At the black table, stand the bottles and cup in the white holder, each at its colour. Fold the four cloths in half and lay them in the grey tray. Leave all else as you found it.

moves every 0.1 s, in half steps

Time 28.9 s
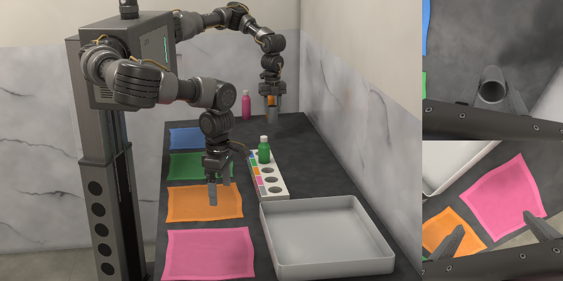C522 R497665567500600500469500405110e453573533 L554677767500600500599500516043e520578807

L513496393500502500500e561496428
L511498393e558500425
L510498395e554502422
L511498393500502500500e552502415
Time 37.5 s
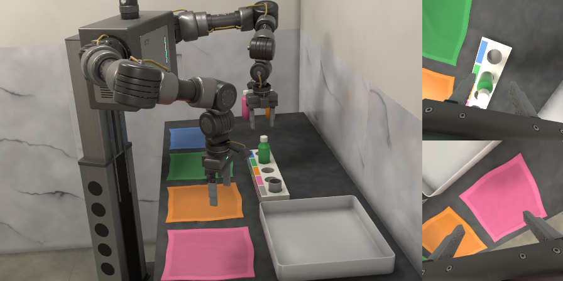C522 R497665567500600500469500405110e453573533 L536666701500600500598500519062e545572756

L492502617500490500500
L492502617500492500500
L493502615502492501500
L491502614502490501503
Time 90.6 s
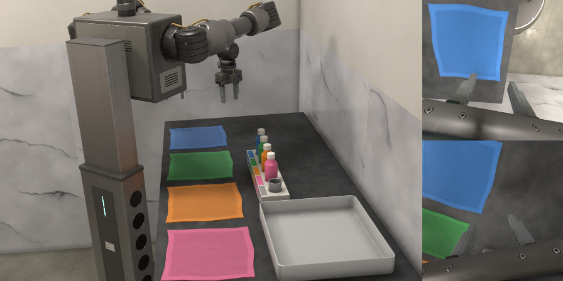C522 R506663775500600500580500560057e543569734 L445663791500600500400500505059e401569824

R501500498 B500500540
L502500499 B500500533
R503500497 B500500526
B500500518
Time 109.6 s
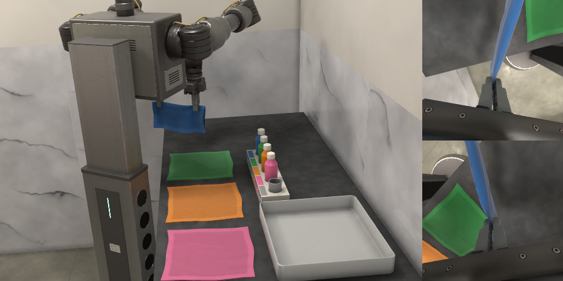C522 R472665754500600500541499591005e526569755 L432665772500600500460500408005e402568816

hold
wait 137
B498500504
B492500514
R498500499 B482500529
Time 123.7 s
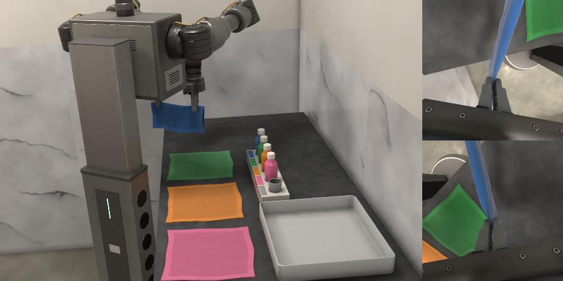C522 R471666754500600500539500592005e525569756 L431665771499600500461500408005e400568814

L495498496 B473499544
B466498557
R493496496 L491498495 B460498566
R496498499 B455497571
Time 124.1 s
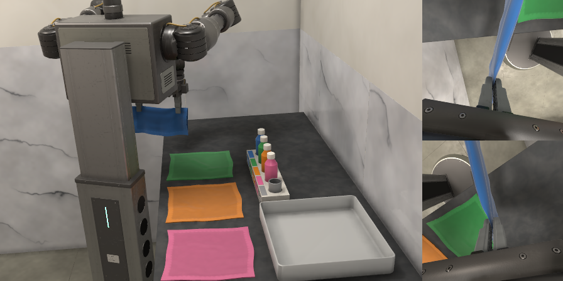C522 R451665748500600500523500597005e507569759 L409665758500600500478500402005e375568798

B454497574
B453497576
B455497572
L501498498 B460497564
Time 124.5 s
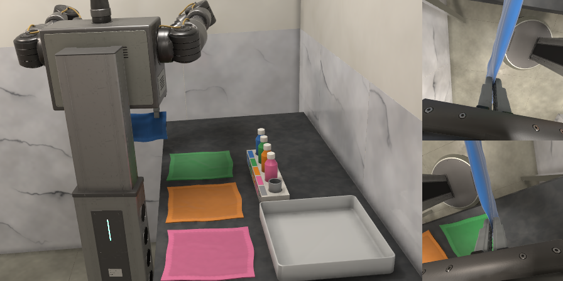C522 R430665736500600501501499600005e482569759 L387665737500600500500500400005e345568769

B466498555
B473499541
B482499528
R505502504 L505500504 B491499513
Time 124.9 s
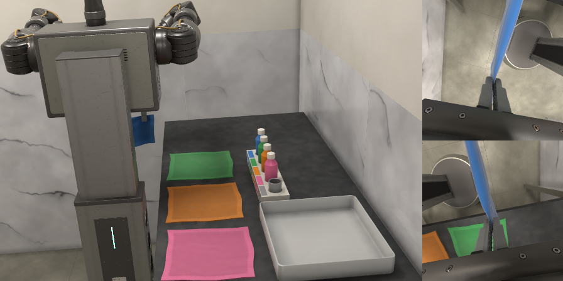C522 R421665728500600501490499599005e467569757 L377665723500600500511500401005e330568748

B493500504
L503502505 B485500499
B471500499
R501496490 B458500500
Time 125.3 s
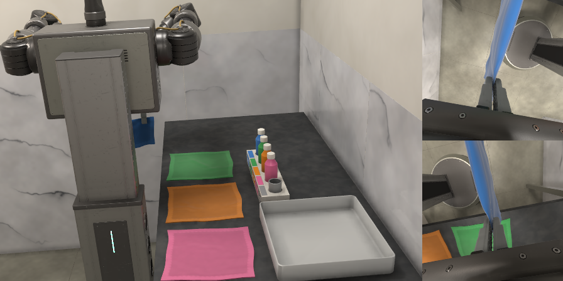C522 R422666722500600500490500599005e467569751 L378666718500600499511499401005e330568741

B448500499
B441500499
B436500499
B435500499
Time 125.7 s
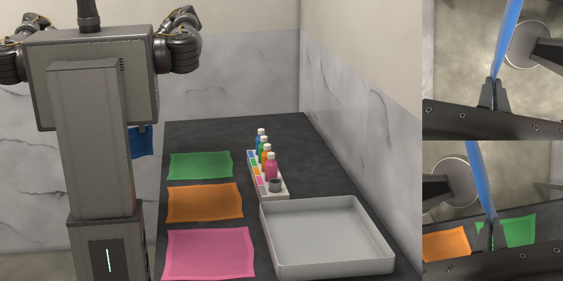C522 R424665695500600501490499599005e469569727 L380665690500600500511500401005e332568717

B438500499
B442500500
B450500500
B461500500
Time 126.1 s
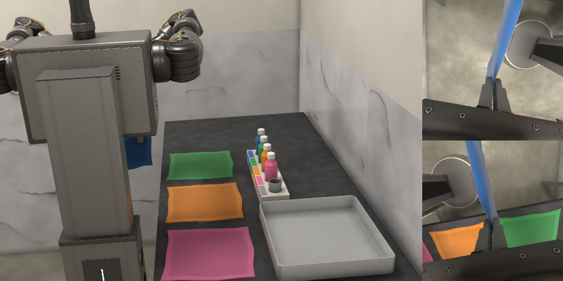C522 R425665671500600501490499600005e471569702 L382665667500600500511500401005e334568693

B475500500
B488500500
B497500498
B501500493
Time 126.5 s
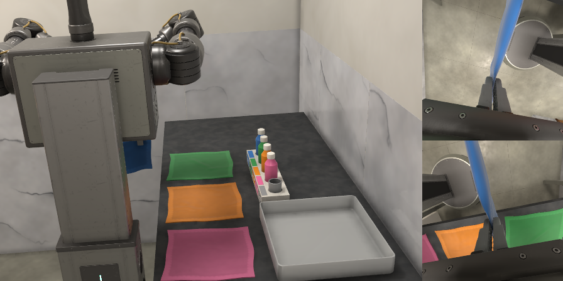C522 R426665667500600501490499600005e472569695 L382665663500600500510500401005e334568686

B502500486
B502500479
B502500472
B503500466
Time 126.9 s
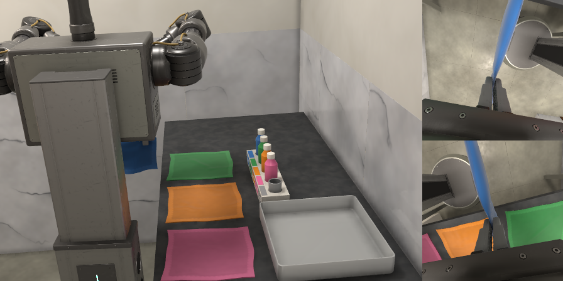C522 R432665667500600501497499600005e478569692 L388665665500600500504500400005e341568691

B504500460
L501500502 B504500454
R502500501 L502500501 B504499449
B505499443
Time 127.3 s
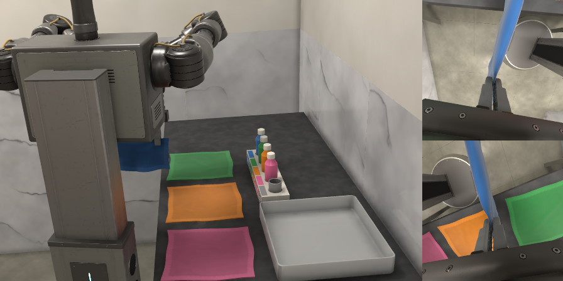C522 R442665666500600500509500600005e492569684 L398665670500600500492500400005e356568701

B505499439
R502500499 B505499434
B506499430
L500500500500502500500 B507499425
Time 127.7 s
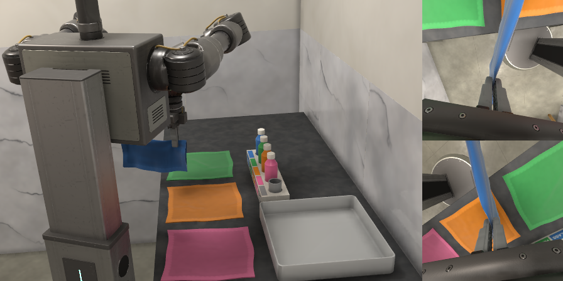C522 R460665659500600500530499595005e511569668 L419665672500600500470500405005e380568711

B507499423
B507499419
B507499417
B507499415
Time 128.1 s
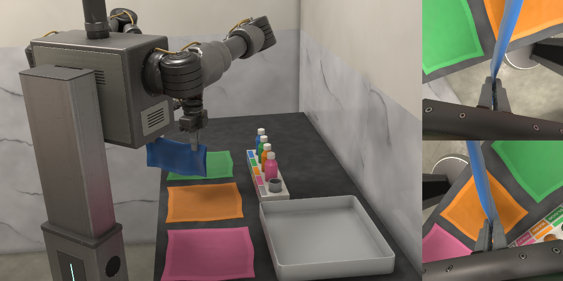C522 R476665649500600500549500587005e530569645 L438665671500600500451500413005e412568718

B507499414
R500500500500502500500 B507499412
R501500498 B507499413
B507499412
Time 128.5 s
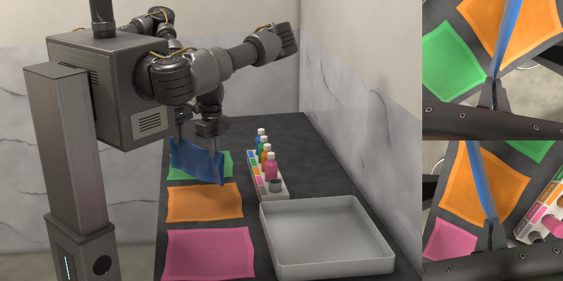C522 R492666634500600500570500571005e542569616 L460665664500600500430500428005e447568716

B507499411
B507499413
B507499414
B507499417
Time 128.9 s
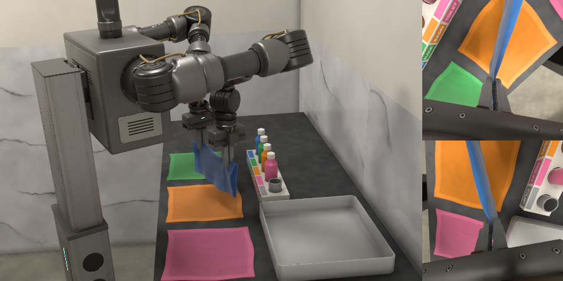C522 R504665612500600500588500548005e548569584 L483665650500600500413500451005e481568705

B507499420
B506499423
B506499426
B506499430
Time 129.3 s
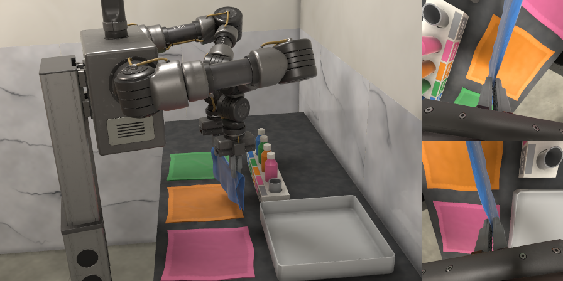C522 R509665593500600500596500528005e545569556 L497665635500600500404500472005e507568688

B505499434
B504499439
B504499443
B504499449
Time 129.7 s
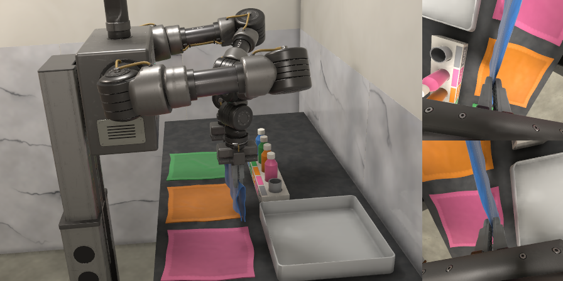C522 R510665577500600500599500511005e539569534 L505665621500600500401500489005e526568671

R499500502 B504499454
B503499460
B503499466
B502499473
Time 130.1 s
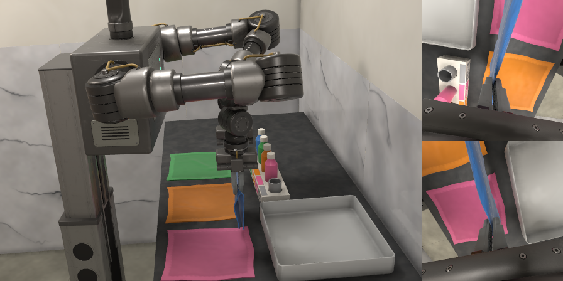C522 R509666569500600500600500500005e533569520 L509665612500600500400500499005e536568658

R499498502 B502499480
B501499487
R501498502500498500500 L499500504 B500499492
hold
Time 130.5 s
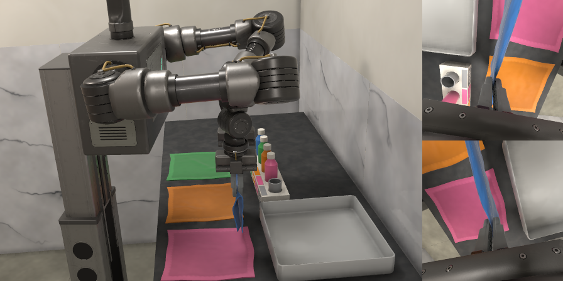C522 R509665565500600500600500497005e530569516 L510665609500600500400500503005e539568653

hold
R498500499
hold
hold
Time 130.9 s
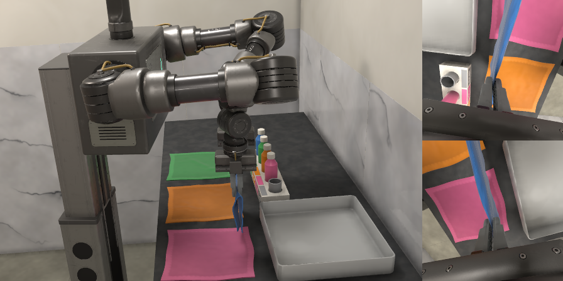C522 R508665565500600500600500497005e530569515 L510665609500600500400500503005e539568653

R500500500
hold
hold
hold
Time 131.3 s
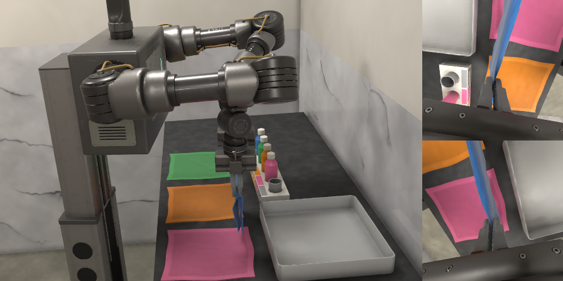C522 R508665565500600500600500497005e530569515 L510665609500600500400500503005e539568653

B500500500
hold
hold
hold
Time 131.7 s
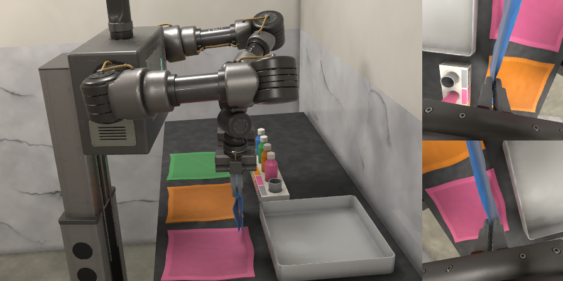C522 R508665565500600500600500497005e530569515 L510665609500600500400500503005e539568653

hold
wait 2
R509500497 L507500498
R519498493501500498500 L516498494501500498500
R530498490499498496500 L528498490499498496500
